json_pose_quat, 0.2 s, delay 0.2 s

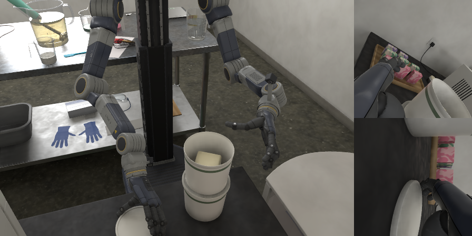R 723 -254 5, 48 -52 -71, 75 66 3, 96, tips 14 -25 115, 21 122 114, 4 118 117, -13 115 117, -28 111 98. L 691 52 214, 15 -97 -21, -99 -16 0, 96, tips 15 36 106, 21 -130 107, 4 -130 108, -13 -131 105, -30 -124 85. Camera 1203 -289 750, -76 23 -61, 30 96 0
{"right": {"position": [0.723, -0.254, 0.005], "rotation": [0.351, 0.388, 0.839, -0.146], "gripper": 0.096, "thumb": [0.014, -0.025, 0.115], "index": [0.021, 0.122, 0.114], "middle": [0.004, 0.118, 0.117], "ring": [-0.013, 0.115, 0.117], "little": [-0.028, 0.111, 0.098]}, "left": {"position": [0.691, 0.052, 0.214], "rotation": [0.408, 0.592, -0.504, 0.478], "gripper": 0.096, "thumb": [0.015, 0.036, 0.106], "index": [0.021, -0.130, 0.107], "middle": [0.004, -0.130, 0.108], "ring": [-0.013, -0.131, 0.105], "little": [-0.030, -0.124, 0.085]}}

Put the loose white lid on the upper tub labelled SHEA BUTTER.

{"right": {"position": [0.723, -0.254, 0.007], "rotation": [0.352, 0.390, 0.839, -0.144], "thumb": [0.017, -0.025, 0.115], "index": [0.020, 0.112, 0.119]}, "left": {"position": [0.691, 0.052, 0.213], "rotation": [0.409, 0.592, -0.505, 0.477], "middle": [0.004, -0.131, 0.108], "little": [-0.031, -0.125, 0.083]}}
